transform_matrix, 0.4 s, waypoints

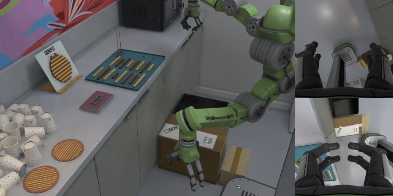R 649 -433 200, 0 0 -100, -100 0 0, 18, tips 18 -17 131, 18 17 131, -18 17 131, -18 -17 130. L 251 516 44, 0 0 -100, 87 -50 0, 126, tips 18 74 147, 18 -74 147, -18 -74 147, -18 74 147. Base. Camera -56 1281 940, 43 -71 -56, -86 -50 -3
right matrix: -0.002 -1.000 -0.005 0.649 -1.000 0.002 0.002 -0.433 -0.002 0.005 -1.000 0.200; gripper: 0.018; thumb: 0.018 -0.017 0.131; index: 0.018 0.017 0.131; middle: -0.018 0.017 0.131; ring: -0.018 -0.017 0.130
left matrix: 0.498 0.867 0.000 0.251 0.867 -0.498 -0.001 0.516 -0.001 0.001 -1.000 0.044; gripper: 0.126; thumb: 0.018 0.074 0.147; index: 0.018 -0.074 0.147; middle: -0.018 -0.074 0.147; ring: -0.018 0.074 0.147
base: 0.000 0.000 0.000

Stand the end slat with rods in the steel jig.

right matrix: -0.002 -1.000 -0.005 0.650 -1.000 0.002 0.002 -0.432 -0.002 0.005 -1.000 0.199; index: 0.018 0.017 0.130; middle: -0.018 0.017 0.130
left matrix: 0.498 0.867 0.000 0.251 0.867 -0.498 -0.002 0.517 -0.001 0.001 -1.000 0.043
base: 0.102 0.005 0.029
